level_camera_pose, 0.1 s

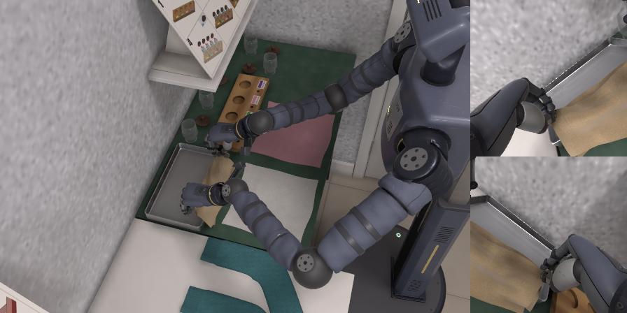R -126 1289 1022, -24 97 6, -94 -25 23, 2, tips 14 33 124, 21 46 124, 4 55 124, -13 48 122, -28 49 109. L -187 1290 826, -23 97 9, 91 25 -34, 0, tips 17 -40 122, 21 -55 124, 4 -47 125, -13 -47 122, -28 -49 109. Base. Camera 1372, -4 79 61, 100 5 0
R468822506476597506406475523002t500500500i500500500m500500500r500500500l500500500 L453823456477597509591525466000t500500500i500500500m500500500r500500500l500500500 B500500500

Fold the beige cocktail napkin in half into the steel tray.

R465824507477597505406476523000t502509498i499494498 L449824458478597508591524465000t498498500m500502499l501499500
